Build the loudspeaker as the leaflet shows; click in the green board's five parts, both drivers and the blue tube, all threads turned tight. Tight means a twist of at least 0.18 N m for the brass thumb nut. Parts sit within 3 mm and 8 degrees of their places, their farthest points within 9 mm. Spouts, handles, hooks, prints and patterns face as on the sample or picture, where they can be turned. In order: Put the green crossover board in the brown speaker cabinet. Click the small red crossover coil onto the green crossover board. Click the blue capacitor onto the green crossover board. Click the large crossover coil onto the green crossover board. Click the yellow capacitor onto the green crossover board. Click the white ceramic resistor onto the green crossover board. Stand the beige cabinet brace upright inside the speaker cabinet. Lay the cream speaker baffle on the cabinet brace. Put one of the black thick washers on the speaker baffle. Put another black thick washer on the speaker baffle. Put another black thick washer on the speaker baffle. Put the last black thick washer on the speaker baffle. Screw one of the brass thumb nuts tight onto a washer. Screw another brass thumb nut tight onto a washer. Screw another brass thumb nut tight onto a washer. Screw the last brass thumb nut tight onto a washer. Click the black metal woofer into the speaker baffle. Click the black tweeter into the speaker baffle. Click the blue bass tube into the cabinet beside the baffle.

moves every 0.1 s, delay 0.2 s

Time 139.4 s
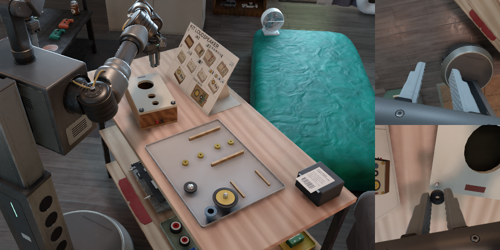C540 R462736643500600500428500430020e457659580 L325712640500600500587500451036e269634619

R500512499
R500510500
R500512500
R500509500
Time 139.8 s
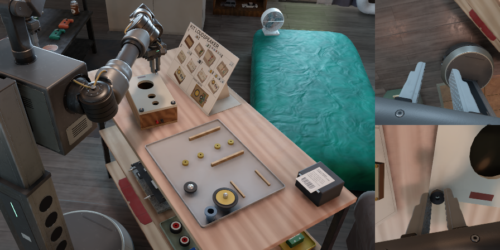C540 R462744643500600500428500430020e458663581 L325712640500600500587500451036e269634619

hold
hold
R500500500500500500511
hold
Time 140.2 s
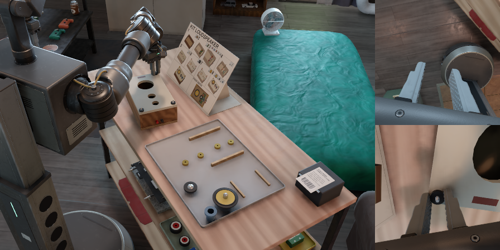C540 R462747643500600500428500430020e458665581 L325712640500600500587500451036e269634619

hold
hold
R501498499
R503491495500498500500
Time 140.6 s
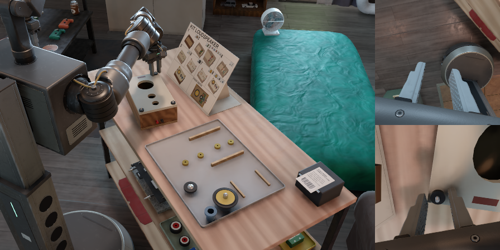C540 R462747643500600500428500430031e458666581 L325712640500600500587500451036e269634619

R507484489500494500500
R518486473500483500500
R529493455500473500508e564470464
R537498443500466500500e570472455
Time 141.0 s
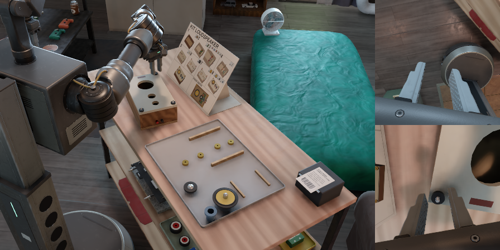C540 R463745641500600500431500428031e461662580 L325712640500600500587500451036e269634619

R539500440500464501500e561474452
R538500440499463501500e553480451
R538500440499463500500e548485450
R537500440499463500500e546493448
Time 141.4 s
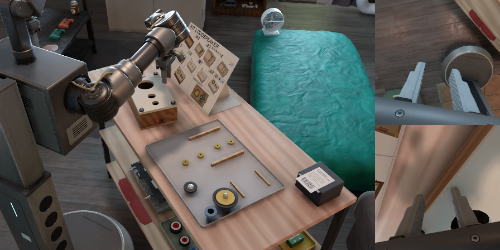C540 R478743620500600501471501404039e486652565 L326712640500600500587500451036e269633619

R538501441500463500500e544501446
R539505440500463500500e541507444
R539508441499464500500e536508443
R537512442499464500500e532514444
